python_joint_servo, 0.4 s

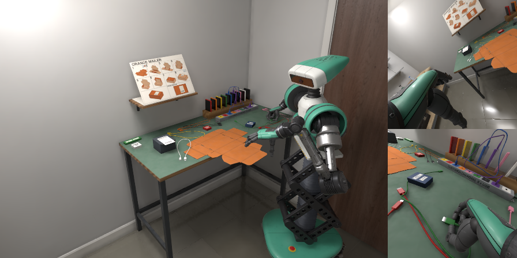R joints -20 19 87 90 70 -94 -34, 108 -633 846, 20 35 -91, 87 -49 0, 4, tips 18 33 106, 18 60 107, 7 44 64, -10 42 57, -22 41 52. L joints 7 48 45 132 85 -96 -6, 370 342 1129, 24 -13 -96, -84 46 -27, 96, tips 15 12 123, 21 -106 124, 4 -106 125, -13 -107 122, -28 -104 102. Torso joints 272. Base. Camera 587 1488 1763, 7 -91 -42, -100 -6 -4
right.servo_j([-0.352, 0.331, 1.527, 1.578, 1.220, -1.638, -0.595])
right.gripper.move(0.004)
right.move_thumb(0.018, 0.033, 0.106)
right.move_index(0.018, 0.060, 0.107)
right.move_middle(0.007, 0.044, 0.064)
right.move_ring(-0.010, 0.042, 0.057)
right.move_little(-0.022, 0.041, 0.052)
left.servo_j([0.126, 0.837, 0.780, 2.306, 1.488, -1.680, -0.108])
left.gripper.move(0.096)
left.move_thumb(0.015, 0.012, 0.123)
left.move_index(0.021, -0.106, 0.124)
left.move_middle(0.004, -0.106, 0.125)
left.move_ring(-0.013, -0.107, 0.122)
left.move_little(-0.028, -0.104, 0.102)
torso.move(0.272)
base.move(0.000, 0.000, 0.000)

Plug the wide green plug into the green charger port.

right.servo_j([-0.353, 0.332, 1.530, 1.585, 1.223, -1.642, -0.590])
right.gripper.move(0.000)
right.move_thumb(0.019, 0.044, 0.101)
right.move_index(0.020, 0.050, 0.102)
right.move_middle(0.007, 0.045, 0.063)
right.move_ring(-0.010, 0.042, 0.056)
right.move_little(-0.022, 0.042, 0.051)
